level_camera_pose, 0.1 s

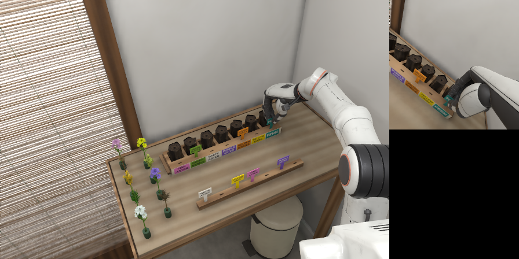R 243 815 905, -6 99 9, -49 -10 87, 0, tips 21 56 176, 33 76 178, 10 74 177, -15 61 80, -31 60 72. Base. Camera 918, -5 68 73, 100 8 0
R561704476494599509451490587000t500500500i500500500m500500500r500500500l500500500 B500500500

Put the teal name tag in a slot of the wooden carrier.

R561704476494599508451490587000t500499500i500501500m500501500r500500499l501500500
